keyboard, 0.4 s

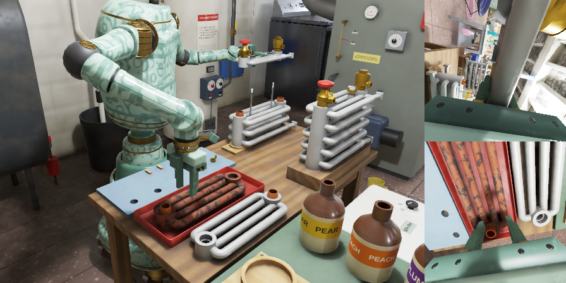R -62 517 819, -1 100 0, 71 0 -71, 46. L 272 346 1779, 71 -4 -71, -2 -100 3, 23. Base. Camera 631, 1 42 91, 100 -2 0

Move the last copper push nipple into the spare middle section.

R> a52 f3 s15 L> x23
